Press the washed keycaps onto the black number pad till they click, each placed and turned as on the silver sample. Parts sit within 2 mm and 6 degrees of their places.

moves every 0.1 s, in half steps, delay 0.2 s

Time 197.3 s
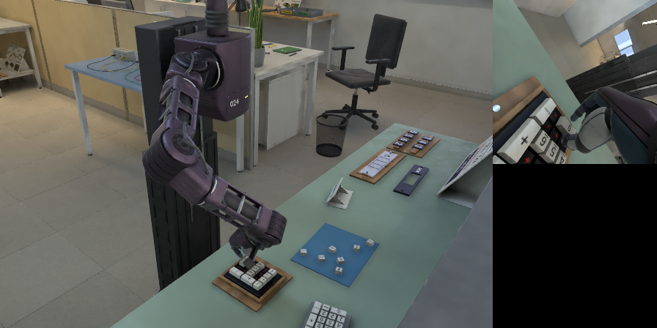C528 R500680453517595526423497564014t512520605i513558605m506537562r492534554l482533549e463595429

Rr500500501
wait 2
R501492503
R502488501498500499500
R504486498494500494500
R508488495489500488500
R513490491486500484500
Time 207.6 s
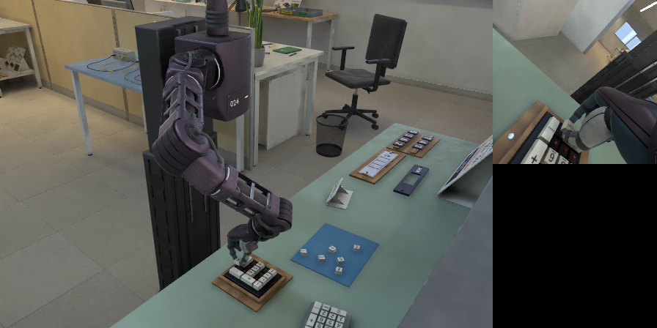C528 R496676449498600502424497565005t513527604i513552605m506537559r492535553l482533548e469589428

R500510500
R500514500
R501514503
R501510503
R501508503i500498500
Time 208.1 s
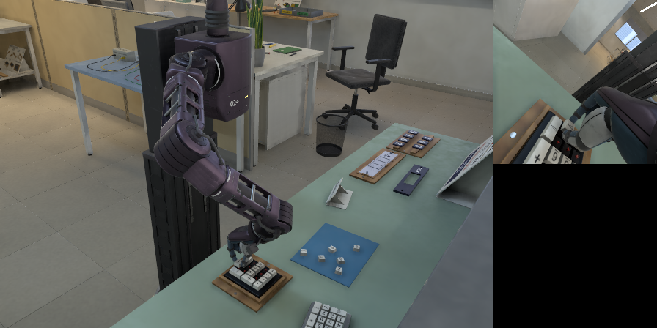C528 R496678448497600502424497565005t513527604i513552605m506537559r492535553l482533548e470591428

Rt500501500i500499500
Rt500499500i500501500
Rt500496500i500503500
R499498502t500495500i500504500
hold
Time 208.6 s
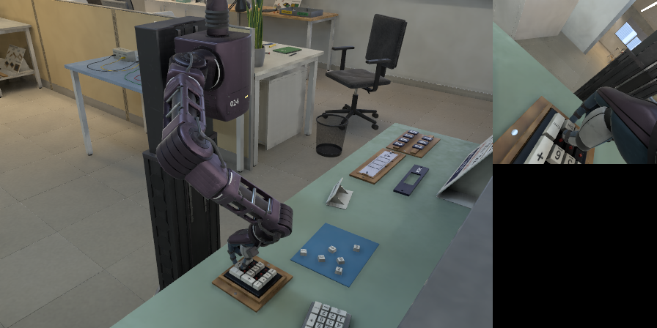C528 R496680448497600502424497565007t513526604i513553606m506537559r492535553l482533548e471591428

Ri500503500m500500502r500500501l500500501
hold
Rr500500502
Rm500500502l501500501
hold
Rr500499501
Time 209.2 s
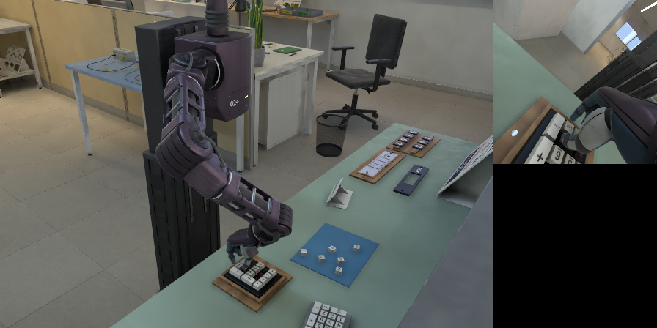C528 R496680448497600502424497565013t513522604i513558606m506537562r492534555l482533549e470591428

Rl500500501
R501494503
R502488501
R504486498494500494500
R507488497490500486500
R512492493485500483500
R514494490486500484500
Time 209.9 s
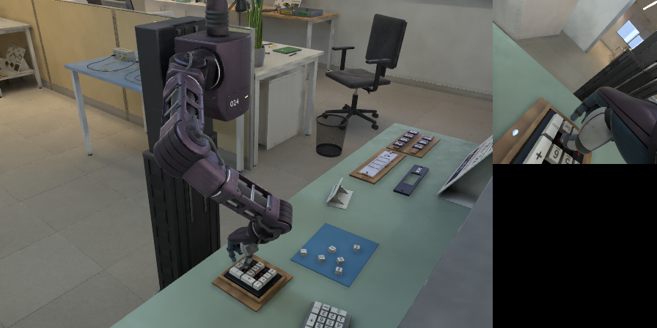C528 R497677448502600498424502565013t513522604i513558606m506537562r492534556l482533550e468590428

R510496492492500490500
R504498498496500495500
hold
hold
R501502503
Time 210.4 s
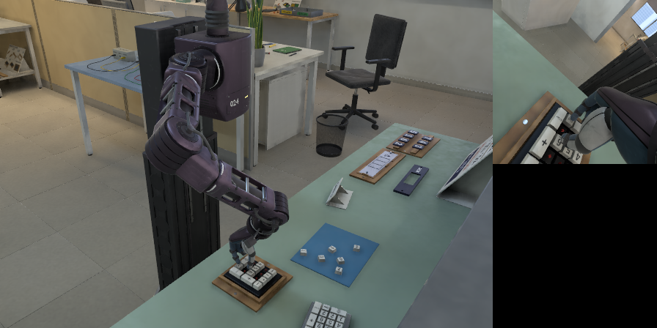C528 R499677446510599492424513564013t513522604i513558606m506537562r492534556l482533550e466588427

R501506503
R501508503e509500501
R501510503
R502512501i499500500
R502516501
